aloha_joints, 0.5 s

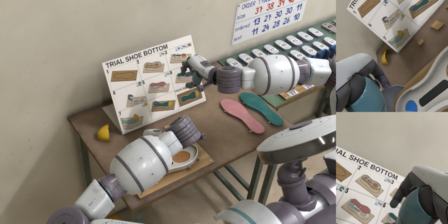R joints 135 48 -89 121 32 -78 90, 815 -112 214, 52 7 -85, 85 -16 50, 19, tips 21 30 153, 23 86 155, 8 54 92. L joints 111 49 -66 136 48 -115 64, 618 185 93, 2 33 -94, -100 -3 -3, 39, tips 22 -17 153, 22 -98 154, 8 -55 79. Torso joints 290. Base. Camera -260 717 1249, 61 -42 -67, -55 -84 3
[1.936, 0.847, -1.151, 2.374, 0.836, -2.014, 1.125, 0.33, 0.022, -0.017, 0.153, 0.022, -0.098, 0.154, 0.008, -0.055, 0.079, 2.354, 0.835, -1.562, 2.114, 0.566, -1.366, 1.576, 0.16, 0.021, 0.030, 0.153, 0.023, 0.086, 0.155, 0.008, 0.054, 0.092, 0.290, 0.000, 0.000, 0.000]

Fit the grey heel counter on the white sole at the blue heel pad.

[1.981, 0.869, -1.243, 2.384, 0.839, -1.964, 1.164, 0.20, 0.022, -0.027, 0.152, 0.023, -0.088, 0.154, 0.008, -0.055, 0.079, 2.354, 0.835, -1.562, 2.114, 0.566, -1.366, 1.576, 0.16, 0.022, 0.030, 0.153, 0.023, 0.085, 0.155, 0.008, 0.054, 0.093, 0.290, 0.000, 0.000, 0.000]
